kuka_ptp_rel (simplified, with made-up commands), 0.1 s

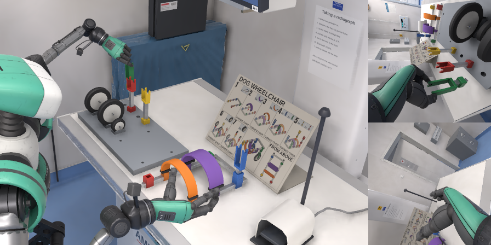R joints 11 47 22 137 -128 48 -64, 509 -249 345, 59 80 11, 80 -56 -21, 96, tips 15 -12 123, 21 106 124, 4 106 125, -13 107 122, -28 104 102. L joints 115 92 -87 47 128 -80 -126, 435 724 228, 66 29 -69, -41 91 0, 16, tips 15 -24 124, 15 -68 125, 7 -44 66, -10 -40 59, -21 -39 53. Torso joints 217. Base. Camera 276 -1116 1066, 19 83 -52, 98 -19 5

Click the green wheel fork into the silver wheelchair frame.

R: PTP_REL {A1 -0.15, A2 -0.05, A3 0.22, A4 0.12, A5 0.11, A6 0.03, A7 -0.06}
L: PTP_REL {A1 -0.85, A2 -1.50, A3 0.24, A4 0.38, A5 0.16, A6 1.60, A7 1.15}
L: GRIP(1.3)
L: SET_ring({ring_x 0.3, ring_y -0.5, ring_z -1.0})
